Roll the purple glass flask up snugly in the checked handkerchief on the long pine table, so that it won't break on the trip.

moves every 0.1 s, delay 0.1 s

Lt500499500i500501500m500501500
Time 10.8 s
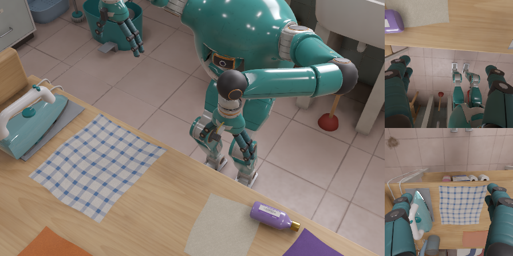C549 R446700501500600499585500447126t500425646i512574647m488574647e426669568 L523735431500600500415500553126t500575645i512426647m488426647e595689451

L503501496500492500500t500491500i500509500m500509500
L508501489500480500500t500488500i500512500m500512500
L514502483500471500500t500489500i500511500m500511500
L517503479500469500500t500494500i500502500m500502500
L518503476500469500500t500494502i500505501m500505501
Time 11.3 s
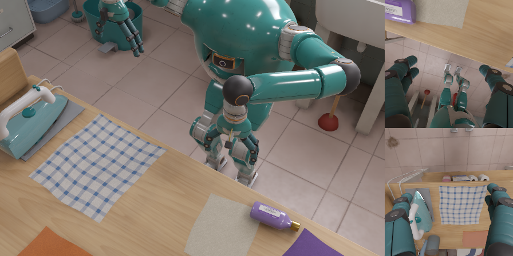C549 R446700501500600499585500447126t500425646i512574647m488574647e426669568 L527736426500600500403500524107t500563646i512438647m488438647e596689451

L519503475500469500500t500502500i500503500m500503500
L519504476500470500500t500500499e507500501
L519504476500470500500t500499498i500502499m500502499e505499501
L518503476499470500500t500494500i500504500m500504500
L519503475499469499500t500481501i500515501m500515501
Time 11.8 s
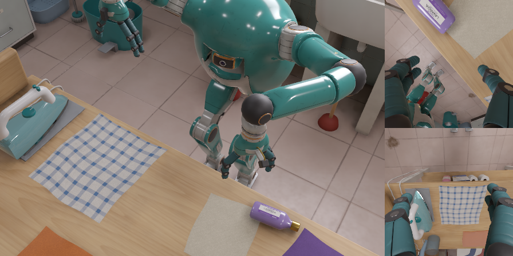C549 R447700501500600499585500447126t500425646i512574647m488574647e426669568 L537737413500600501406500467101t500560645i512442647m488442647e600690451

L519503476500469499500t500496501i500503501m500503501
L518503476500469500500t500504499i500496499m500496499
L518503476499470500500
L519503476499470500500t500506499
L518503477500478500500
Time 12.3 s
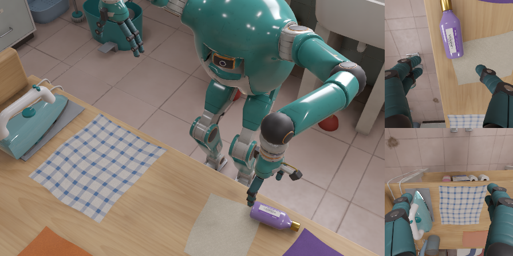C549 R447700501500600499585500447126t500425646i512574647m488574647e426669568 L547739399500600500439500421097t500558646i512444647m488444647e601692451

L515503480500490500500i500499500m500499500
L510502487
hold
L501499499
hold
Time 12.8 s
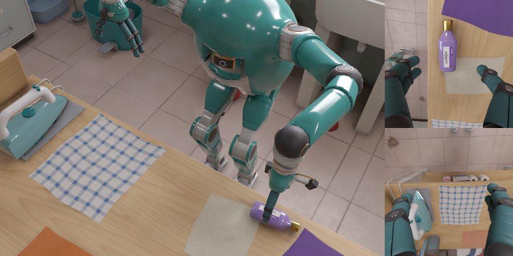C549 R447700501500600499585500447126t500425646i512574647m488574647e426669568 L553740392500600501452500412100t500559646i512442646m488442646e599694450

L500500500t500498500i500501500m500501500
L499512501500498499500t500490500i500510500m500510500
L499530502500496500500t500488500i500513500m500513500
L500541502500496500500t500490500i500512500m500512500e509510499
L500541501t500494500i500505500m500505500
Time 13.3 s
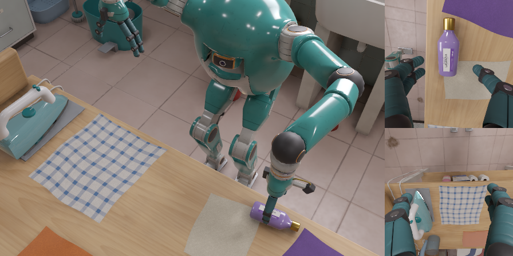C549 R446700501500600499585500447126t500425646i512574647m488574647e426669568 L553748393500600500455500411081t500550646i512451646m488451646e600696449

L500533500t500501500i500501500m500501500
L500521500t500499500i500507500m500507500
L500511500t500502500i500502500m500502500
L501504500t500499500i500502500m500502500
Lt500486499i500508500m500508500
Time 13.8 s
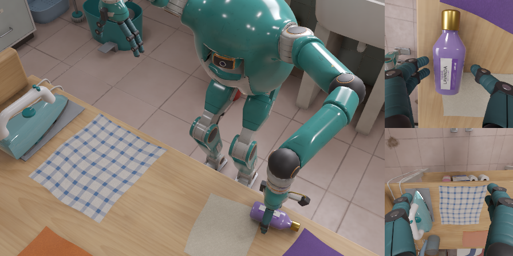C549 R447700501500600499585500447126t500425646i512574647m488574647e426670568 L553761393500600500456500410073t500548646i512458646m488458646e602700449

L500500500t500497500i500498500m500498500
Li500501500m500501500
Lt500496500i500507500m500507500
Lt500488500i500512500m500512500
Li500512500m500512500
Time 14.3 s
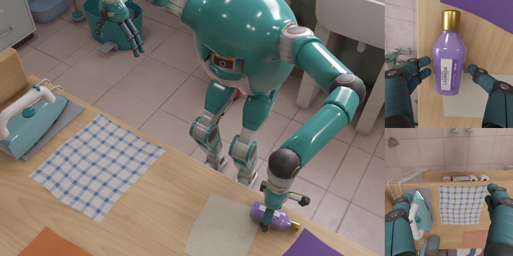C549 R447700501500600499585500447126t500425646i512574647m488574647e426670568 L553761393500600500456500410061t500540646i512463647m488463647e602700449

Lt500489500i500505500m500505500
Lt500499500i500501500m500501500
Lt500492498i500506499m500506499
Lt500486496i500512497m500512497
Lt500482495i500515497m500515497
L500498500
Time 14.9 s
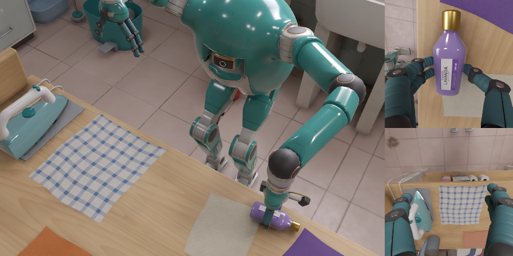C549 R447700501500600499585500447126t500425646i512574647m488574647e426670568 L553761393500600500456500410047t500533646i512468647m488469647e602700449

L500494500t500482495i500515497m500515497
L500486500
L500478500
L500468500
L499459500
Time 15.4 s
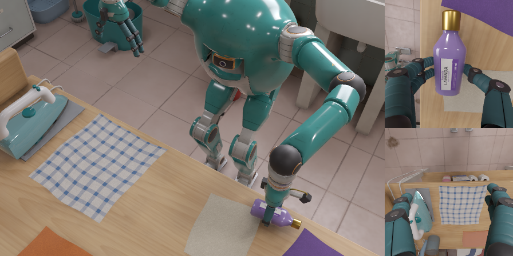C549 R447700501500600499585500447126t500425646i512574647m488574647e426670568 L553756393500600500456500410046t500532645i512469647m488469647e602698449

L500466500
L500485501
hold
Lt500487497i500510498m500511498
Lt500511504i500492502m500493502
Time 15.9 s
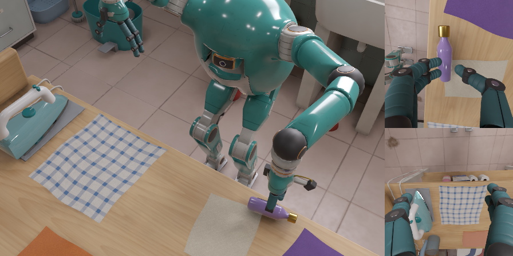C549 R446700501500600499585500447126t500425646i512574647m488574647e426670568 L553743393500600500456500410022t500519642i512480644m488480645e600694450

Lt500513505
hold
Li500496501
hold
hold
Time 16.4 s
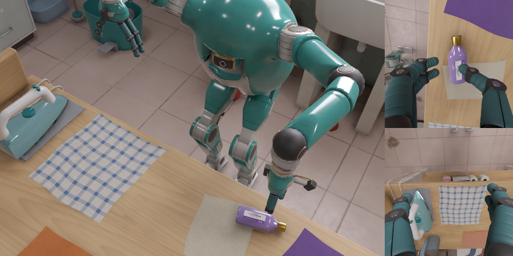C549 R447700501500600499585500447126t500425646i512574647m488574647e426670568 L553744393500600500456500410035t500527646i512474646m488475646e600694450

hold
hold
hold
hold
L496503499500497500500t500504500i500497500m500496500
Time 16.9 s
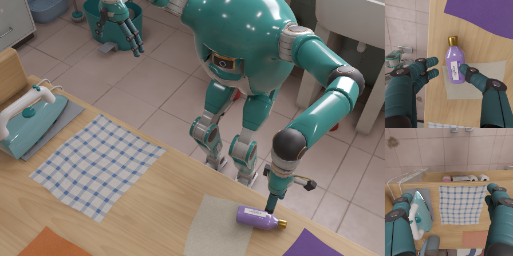C549 R447700501500600499585500447126t500425646i512574647m488574647e426670568 L553744393500600500456500410035t500527646i512474646m488475646e600694450

L493507498500494500500t500512500i500488500m500488500
L490509498500493500500t500519500i500481500m500481500
L488510498500493500500t500515500i500484500
L487511498500494500500m500490500
L487512498499494500500
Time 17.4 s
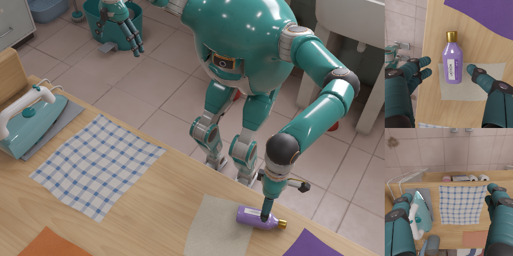C549 R447700501500600499585500447126t500425646i512574647m488574647e426670568 L549747392500600500464501407067t500543646i512459647m488459646e597696449

L488511498499494500500
L488511498500494500500
L493514499
L497518500
L501518500
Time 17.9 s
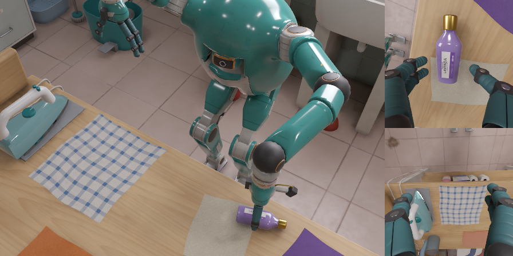C549 R446700501500600499585500447126t500425646i512574647m488574647e426670568 L542754391501600500474500404073t500546646i512455646m488455646e592699447

L500515500e502502500
L500511500
L500508500
hold
L500501500
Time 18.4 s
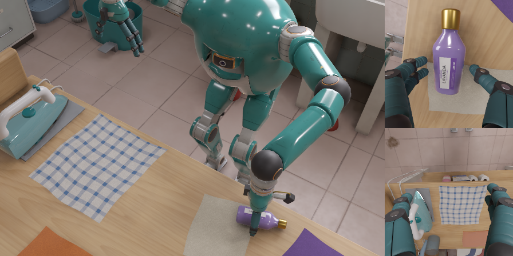C549 R446700501500600499585500447126t500425646i512574647m488574647e426669568 L543761391500600500474500404073t500546646i512455646m488455646e592700447

hold
hold
Lt500496500i500504500m500505500
Lt500488500i500512500m500512500
Li500512500m500512500
Lt500488500i500512500m500512500
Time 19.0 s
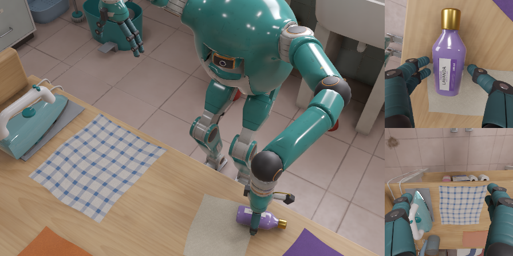C549 R447700501500600499585500447126t500425646i512574647m488574647e426669568 L543762391500600500474500404060t500539646i512461647m488462646e593701447

Lt500499500i500501500m500501500
Lt500495499i500503500m500503500
Lt500489497i500507498m500508498
Lt500483495i500513497m500513497
Lt500485496
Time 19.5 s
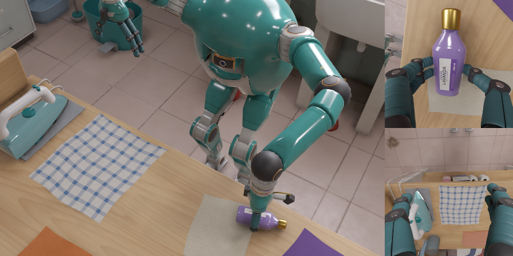C549 R447700501500600499585500447126t500425646i512574647m488574647e426669568 L543762391500600500474500404047t500532645i512468646m488468646e593701447

Lt500484496i500513498m500514498
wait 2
L500496500
L500491500
L500484500
L500478500
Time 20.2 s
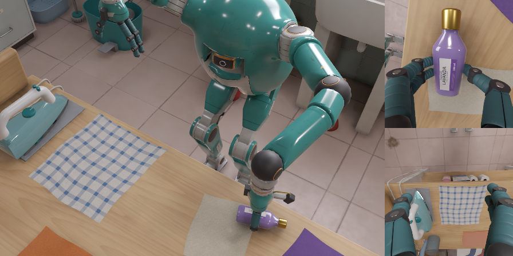C549 R447700501500600499585500447126t500425646i512574647m488574647e426669568 L543760391500600500474500404046t500532645i512468647m488468647e592700447

L500475500
L500475500
L500485500
hold
hold
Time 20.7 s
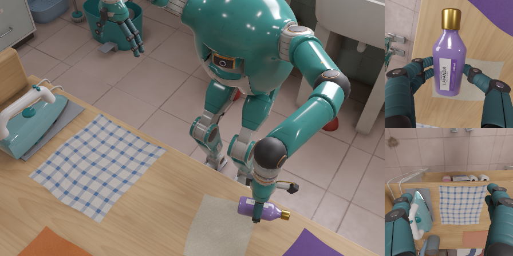C549 R446700501500600499585500447126t500425646i512574647m488574647e426669568 L543749391500600500474500404046t500532645i512468647m488468647e591696448

hold
hold
B502499500
B507495499
B515488498
B524482497
